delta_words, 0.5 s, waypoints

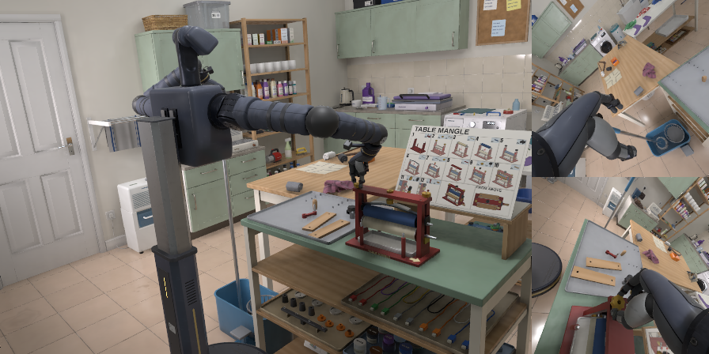R 301 466 1527, 0 100 -1, -34 1 94, 10, tips 14 29 124, 15 66 126, 7 44 72, -10 40 64, -21 40 57. L -243 189 2082, 0 100 0, -74 0 -67, 75, tips 15 -2 125, 24 -92 125, 6 -92 126, -10 -40 66, -21 -40 59. Base. Camera 701, -2 26 97, 100 8 0

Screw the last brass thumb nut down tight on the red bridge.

R right 0 cw 43 tipright 1 close 10t503517495i503482494m500500495r500500495l500501496 L away 1 open 1t500500500i500500500m500500500r500500500l500500499 B500500500
